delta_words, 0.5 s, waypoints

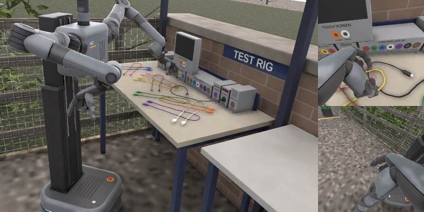R -277 547 1074, -9 89 -46, -88 14 46, 71, tips 17 -13 122, 29 105 124, 6 44 75, -13 40 67. L 136 630 1919, 27 88 -39, -68 -11 -73, 17, tips 17 -23 107, 26 -69 109, 6 -44 75, -13 -41 67. Base. Camera 1568, 3 41 91, 100 -7 0

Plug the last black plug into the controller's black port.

R left 1 open 1t500500500i500500500m500500500r500500500 L right 78 down 27 near 64 tipaway 1 cw 33 close 1t500500500i500500500m500501500r500500500
